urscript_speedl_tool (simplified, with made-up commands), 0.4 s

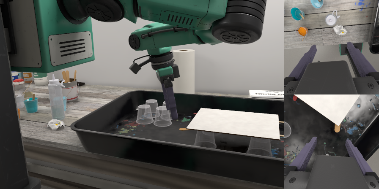R 77 275 806, 17 99 2, 9 0 -100, 74. L -391 85 1066, 0 100 0, 91 0 -41, 80. Camera 400, -1 27 96, 100 4 0

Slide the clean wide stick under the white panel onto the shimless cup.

right: speedl(in_tool([0.003, -0.051, -0.043, 0.01, 0.00, 0.00]), a=5)
right: rq_move(0)
left: speedl(in_tool([0.001, -0.001, 0.000, 0.00, 0.00, 0.00]), a=5)
left: rq_move(0)
